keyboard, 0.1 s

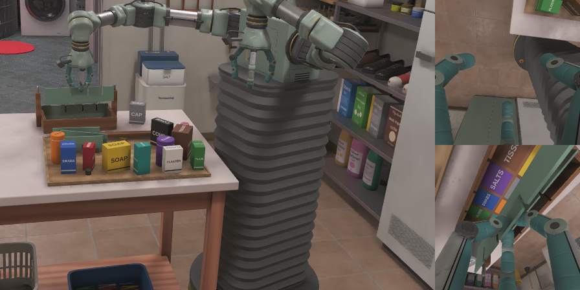R -443 621 2013, -3 99 13, -39 -13 91, 10, tips 0 -6 145, 14 9 146, -14 8 147. L 133 434 1629, 0 100 0, -81 0 58, 92, tips 0 53 146, 47 -27 147, -46 -27 147. Base. Camera 1648, 3 37 93, 100 -8 0

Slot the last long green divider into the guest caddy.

R> a2 f5 w1 x10 L> x1
